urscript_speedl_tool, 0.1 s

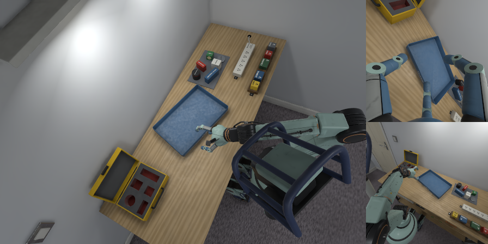R -32 958 373, -69 68 26, 12 -24 96, 83, tips 0 -53 147, 41 24 147, -41 24 147. Base. Camera 2085, -13 90 43, 99 14 0

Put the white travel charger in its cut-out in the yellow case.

speedl(in_tool([-0.067, 0.243, 0.090, -0.48, -0.24, 0.47]), a=5)
rq_move(98)
set_thumb([0.000, 0.015, 0.001])
set_index([0.020, 0.012, -0.002])
set_middle([-0.020, 0.012, -0.002])
set_base([0.000, 0.000, 0.00])
